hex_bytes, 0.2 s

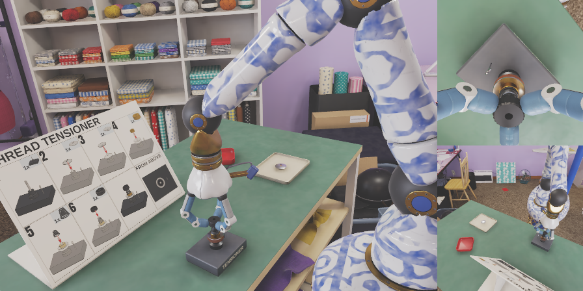R -42 483 639, 2 100 0, -36 1 -93, 22, tips 0 -20 132, 16 10 132, -16 8 132. Base. Camera 565, -3 42 91, 100 7 0

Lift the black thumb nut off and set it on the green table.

8048027F37F57E8292F3C800800800800800800800800800800800800
